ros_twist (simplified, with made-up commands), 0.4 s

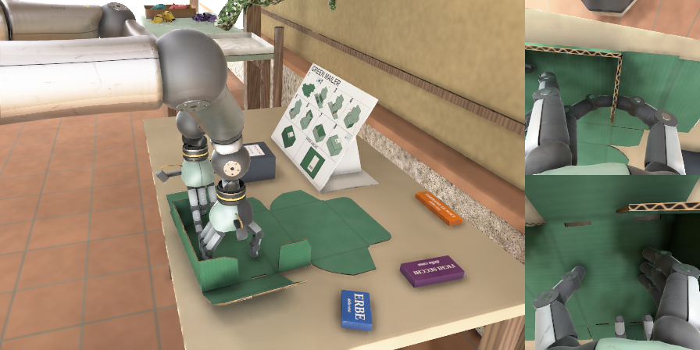R 536 -53 20, -1 0 -100, -100 0 1, 83, tips 0 -51 145, 23 51 147, 0 49 147, -23 48 146. L 509 114 39, -1 -7 -100, 0 100 -7, 0, tips 0 11 129, 23 -86 142, 0 -5 130, -23 -86 142. Base. Camera 300 -792 631, 34 82 -47, 93 -38 1

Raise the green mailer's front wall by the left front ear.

right_twist: {linear: {x: 0.000, y: 0.000, z: 0.000}, angular: {x: 0.00, y: 0.00, z: 0.00}}
right_gripper: {position: 0.088}
right_thumb: {thumb_x: 0.000, thumb_y: -0.003, thumb_z: 0.001}
right_index: {index_x: 0.000, index_y: 0.000, index_z: 0.000}
right_middle: {middle_x: 0.000, middle_y: 0.004, middle_z: 0.000}
right_ring: {ring_x: 0.000, ring_y: 0.003, ring_z: 0.000}
left_twist: {linear: {x: -0.080, y: 0.004, z: 0.054}, angular: {x: 0.00, y: 0.00, z: 0.00}}
left_gripper: {position: 0.000}
left_thumb: {thumb_x: 0.000, thumb_y: 0.000, thumb_z: 0.000}
left_index: {index_x: 0.000, index_y: 0.000, index_z: 0.000}
left_middle: {middle_x: 0.000, middle_y: 0.000, middle_z: 0.000}
left_ring: {ring_x: 0.000, ring_y: 0.000, ring_z: 0.000}
cmd_vel: {linear: {x: 0.000, y: 0.000}, angular: {z: 0.000}}
